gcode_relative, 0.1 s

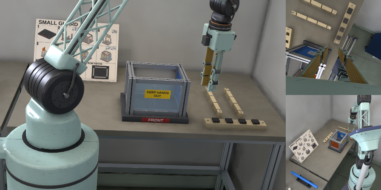R 421 -599 199, 0 2 -100, -97 -23 0, 47. Base. Camera -1125 -116 888, 89 -12 -44, -9 -99 9

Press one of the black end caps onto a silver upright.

G91 G1 X-4.5 Y-12.2 Z-19.4 A0.0 B0.1 C-3.1 S46.9
